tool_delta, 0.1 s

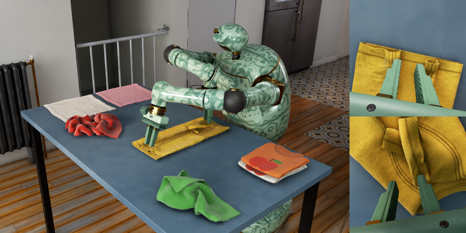R 151 689 1569, -1 100 1, -29 -1 96, 30. L -97 713 1382, -23 94 -24, -64 4 76, 22. Base. Camera 1553, 0 40 92, 100 0 0

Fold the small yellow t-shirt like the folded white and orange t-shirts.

R503506481500500506500 L501494482498499497500 B500500500
